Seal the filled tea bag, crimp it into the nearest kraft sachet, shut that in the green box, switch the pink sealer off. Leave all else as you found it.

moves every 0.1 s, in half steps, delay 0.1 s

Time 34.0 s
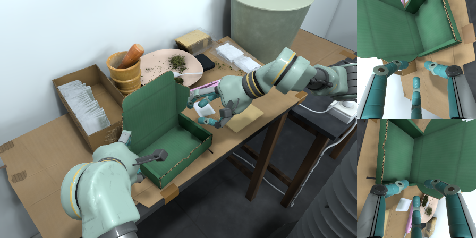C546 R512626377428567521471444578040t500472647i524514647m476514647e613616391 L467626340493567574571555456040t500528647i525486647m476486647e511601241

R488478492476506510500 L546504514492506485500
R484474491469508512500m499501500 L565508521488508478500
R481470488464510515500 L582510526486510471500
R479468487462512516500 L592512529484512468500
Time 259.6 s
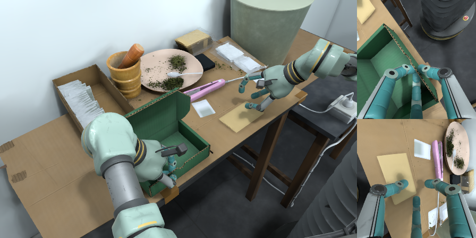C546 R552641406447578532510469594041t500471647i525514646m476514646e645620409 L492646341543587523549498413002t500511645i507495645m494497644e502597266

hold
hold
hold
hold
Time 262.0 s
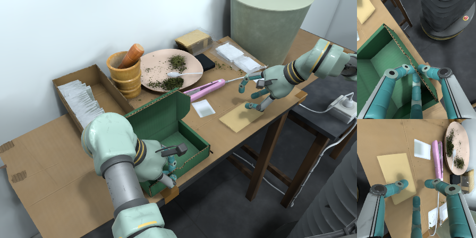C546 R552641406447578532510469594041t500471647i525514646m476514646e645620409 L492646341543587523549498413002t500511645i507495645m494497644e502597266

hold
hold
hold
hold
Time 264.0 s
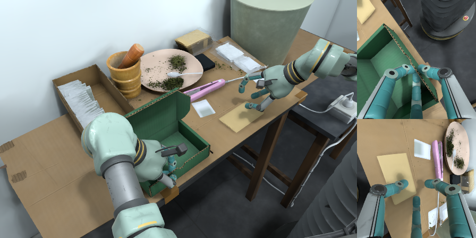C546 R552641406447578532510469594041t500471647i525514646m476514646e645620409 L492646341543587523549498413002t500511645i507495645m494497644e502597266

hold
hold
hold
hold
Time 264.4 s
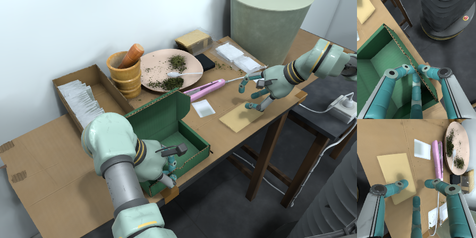C546 R552641406447578532510469594041t500471647i525514646m476514646e645620409 L492646341543587523549498413002t500511645i507495645m494497644e502597266

hold
hold
hold
hold
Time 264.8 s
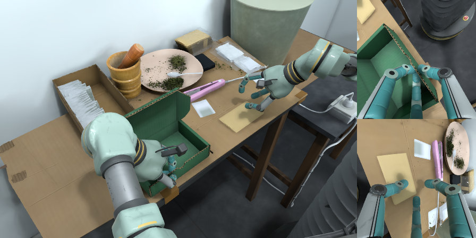C546 R552641406447578532510469594041t500471647i525514646m476514646e645620409 L492646341543587523549498413002t500511645i507495645m494497644e502597266

hold
hold
hold
hold
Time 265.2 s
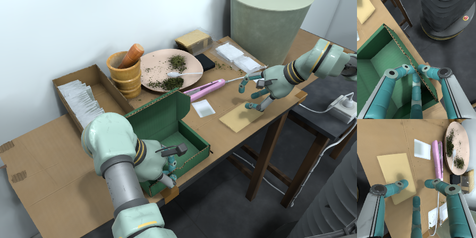C546 R552641406447578532510469594041t500471647i525514646m476514646e645620409 L492646341543587523549498413002t500511645i507495645m494497644e502597266

hold
hold
hold
hold
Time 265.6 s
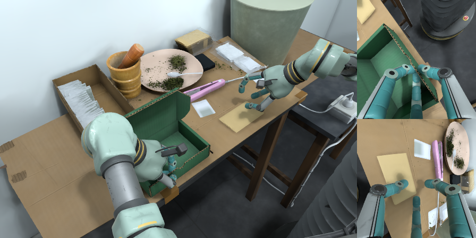C546 R552641406447578532510469594041t500471647i525514646m476514646e645620409 L492646341543587523549498413002t500511645i507495645m494497644e502597266

hold
hold
hold
hold
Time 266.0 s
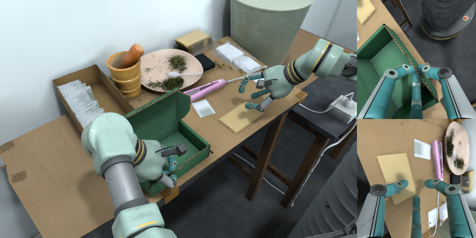C546 R552641406447578532510469594041t500471647i525514646m476514646e645620409 L492646341543587523549498413002t500511645i507495645m494497644e502597266

hold
hold
hold
hold
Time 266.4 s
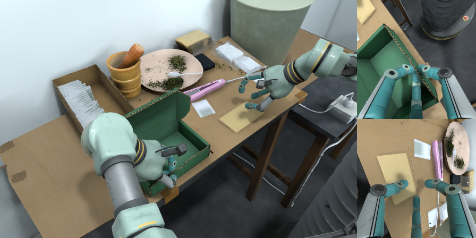C546 R552641406447578532510469594041t500471647i525514646m476514646e645620409 L492646341543587523549498413002t500511645i507495645m494497644e502597266

hold
hold
hold
hold
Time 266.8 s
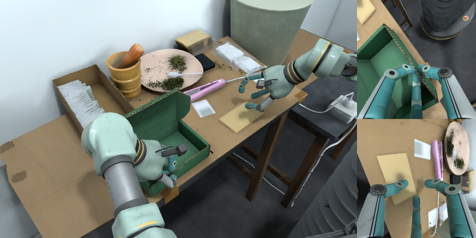C546 R552641406447578532510469594041t500471647i525514646m476514646e645620409 L492646341543587523549498413002t500511645i507495645m494497644e502597266

hold
hold
hold
hold
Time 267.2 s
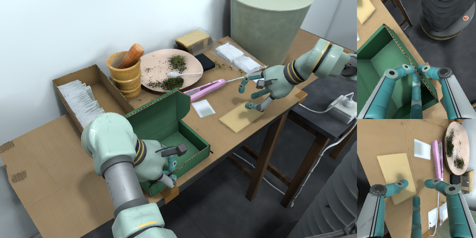C546 R552641406447578532510469594041t500471647i525514646m476514646e645620409 L492646341543587523549498413002t500511645i507495645m494497644e502597266

hold
hold
hold
hold
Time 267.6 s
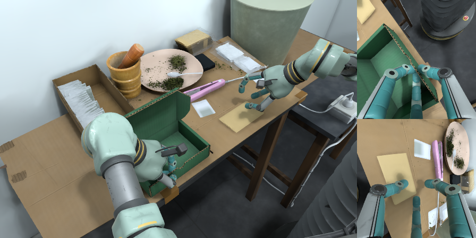C546 R552641406447578532510469594041t500471647i525514646m476514646e645620409 L492646341543587523549498413002t500511645i507495645m494497644e502597266

hold
hold
hold
hold
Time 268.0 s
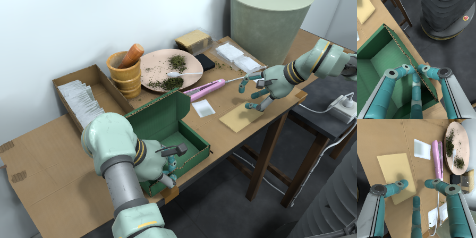C546 R552641406447578532510469594041t500471647i525514646m476514646e645620409 L492646341543587523549498413002t500511645i507495645m494497644e502597266

hold
hold
hold
hold
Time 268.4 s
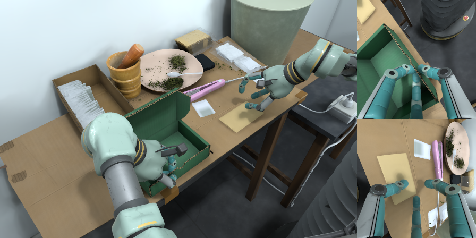C546 R552641406447578532510469594041t500471647i525514646m476514646e645620409 L492646341543587523549498413002t500511645i507495645m494497644e502597266

hold
hold
hold
hold
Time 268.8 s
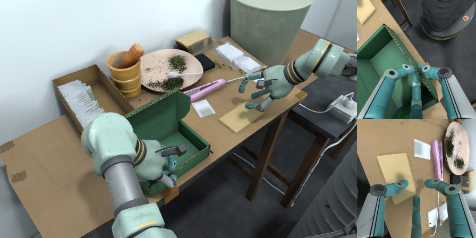C546 R552641406447578532510469594041t500471647i525514646m476514646e645620409 L492646341543587523549498413002t500511645i507495645m494497644e502597266

hold
hold
hold
hold
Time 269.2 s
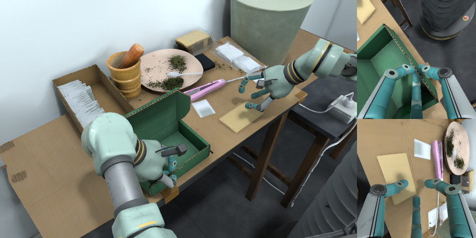C546 R552641406447578532510469594041t500471647i525514646m476514646e645620409 L492646341543587523549498413002t500511645i507495645m494497644e502597266

hold
hold
hold
hold
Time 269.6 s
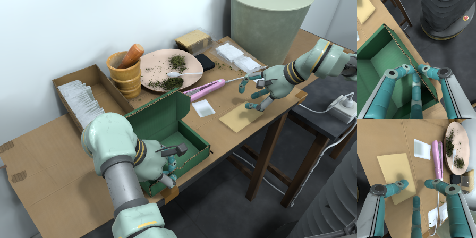C546 R552641406447578532510469594041t500471647i525514646m476514646e645620409 L492646341543587523549498413002t500511645i507495645m494497644e502597266

hold
hold
hold
hold
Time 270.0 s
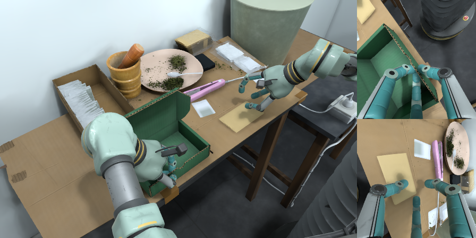C546 R552641406447578532510469594041t500471647i525514646m476514646e645620409 L492646341543587523549498413002t500511645i507495645m494497644e502597266

hold
hold
hold
hold
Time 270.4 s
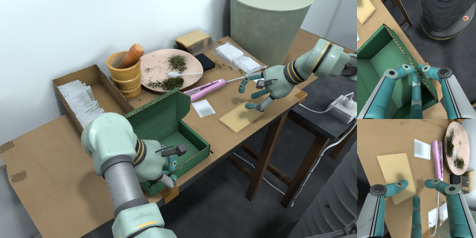C546 R552641406447578532510469594041t500471647i525514646m476514646e645620409 L492646341543587523549498413002t500511645i507495645m494497644e502597266

hold
hold
hold
hold
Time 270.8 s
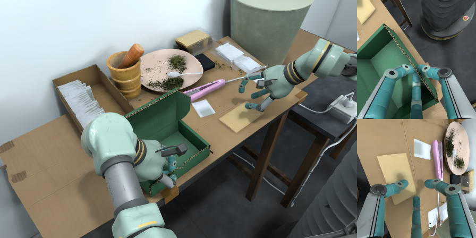C546 R552641406447578532510469594041t500471647i525514646m476514646e645620409 L492646341543587523549498413002t500511645i507495645m494497644e502597266

hold
hold
hold
hold
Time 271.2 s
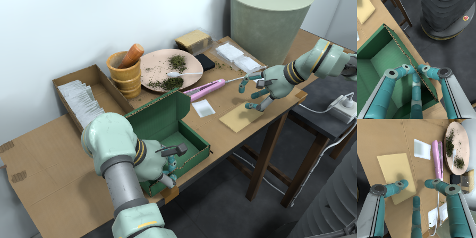C546 R552641406447578532510469594041t500471647i525514646m476514646e645620409 L492646341543587523549498413002t500511645i507495645m494497644e502597266

hold
hold
hold
hold
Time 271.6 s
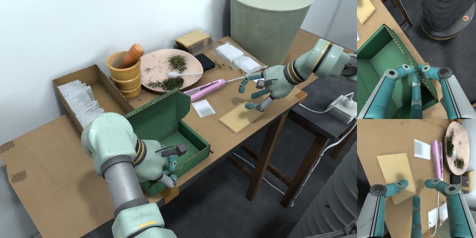C546 R552641406447578532510469594041t500471647i525514646m476514646e645620409 L492646341543587523549498413002t500511645i507495645m494497644e502597266

hold
hold
hold
hold
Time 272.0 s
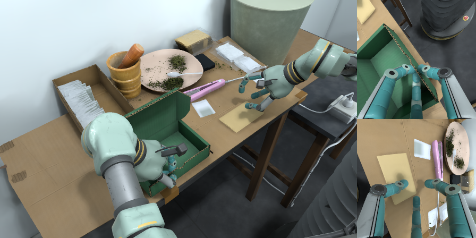C546 R552641406447578532510469594041t500471647i525514646m476514646e645620409 L492646341543587523549498413002t500511645i507495645m494497644e502597266

hold
hold
hold
hold
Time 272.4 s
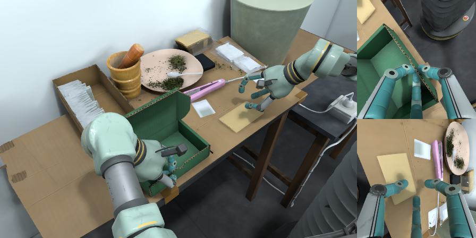C546 R552641406447578532510469594041t500471647i525514646m476514646e645620409 L492646341543587523549498413002t500511645i507495645m494497644e502597266

hold
hold
hold
hold
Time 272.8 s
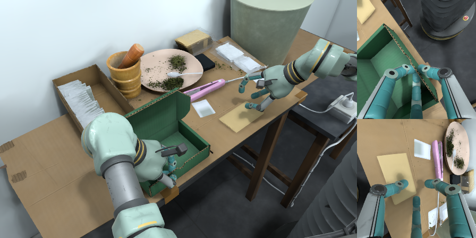C546 R552641406447578532510469594041t500471647i525514646m476514646e645620409 L492646341543587523549498413002t500511645i507495645m494497644e502597266

hold
hold
hold
hold
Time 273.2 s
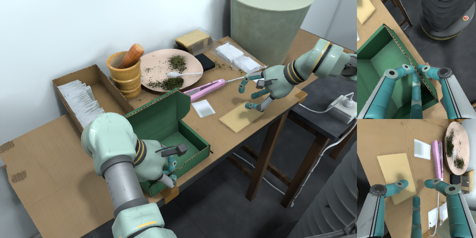C546 R552641406447578532510469594041t500471647i525514646m476514646e645620409 L492646341543587523549498413002t500511645i507495645m494497644e502597266

hold
hold
hold
hold
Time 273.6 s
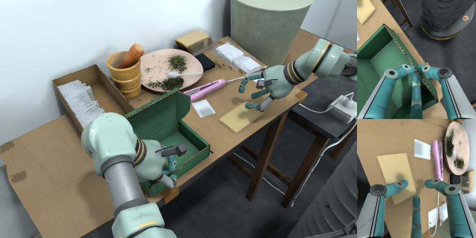C546 R552641406447578532510469594041t500471647i525514646m476514646e645620409 L492646341543587523549498413002t500511645i507495645m494497644e502597266

hold
hold
hold
hold
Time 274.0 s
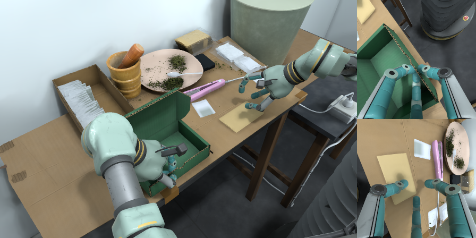C546 R552641406447578532510469594041t500471647i525514646m476514646e645620409 L492646341543587523549498413002t500511645i507495645m494497644e502597266

hold
hold
hold
hold
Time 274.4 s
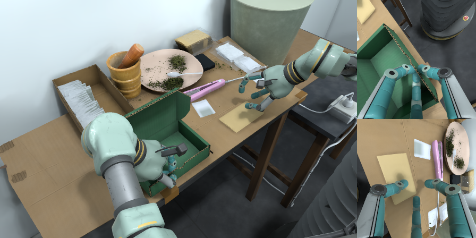C546 R552641406447578532510469594041t500471647i525514646m476514646e645620409 L492646341543587523549498413002t500511645i507495645m494497644e502597266

hold
hold
hold
hold
